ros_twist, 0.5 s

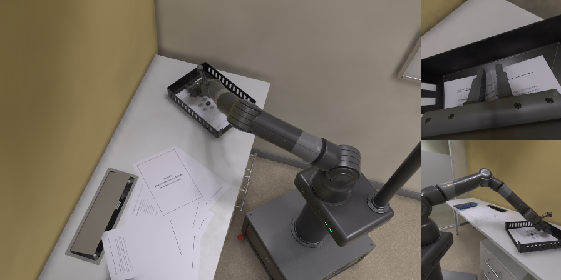R 303 -771 23, 17 -76 -62, -97 -22 1, 20. Camera 917 447 1599, -29 -47 -83, -88 47 4

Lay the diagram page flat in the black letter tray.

twist: {linear: {x: 0.001, y: 0.000, z: -0.008}, angular: {x: 0.00, y: 0.00, z: 0.01}}
gripper: {position: 0.032}
